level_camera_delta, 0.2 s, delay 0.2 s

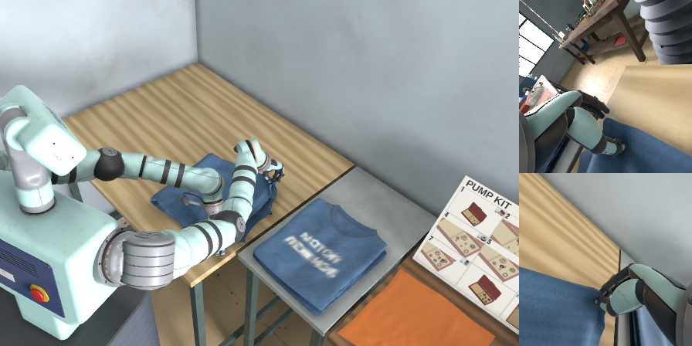R 93 1106 1114, 0 100 0, 88 0 48, 1, tips 13 35 103, 16 47 105, 4 48 105. L -80 1154 879, -2 100 7, -37 -7 93, 50, tips 13 -8 105, 18 -71 106, 4 -71 105. Base. Camera 1174, 3 69 72, 100 -5 0

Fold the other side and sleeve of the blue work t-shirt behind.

R500500500500500500499t502514494i500488495m500495498 L500504499500499500499t500500500i500500500m500500500 B500500500
